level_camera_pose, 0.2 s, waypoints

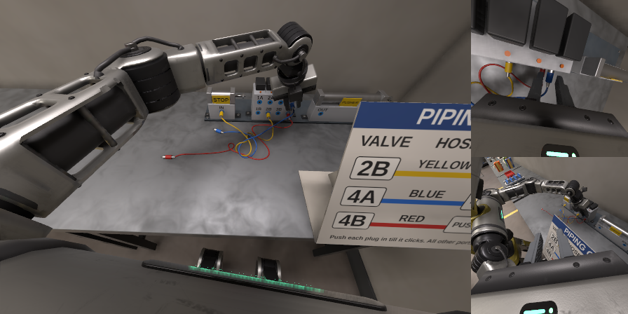R 362 1 92, -78 47 42, 47 0 88, 28. L 186 308 442, 33 89 30, 94 -34 -3, 24. Base. Head 8 53. Camera 403, 0 80 60, 100 0 0
R591500273422547542547500588028 L547577361533589530594466497024 B500500500 E500500

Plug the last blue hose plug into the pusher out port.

L546576360533589530594466497024
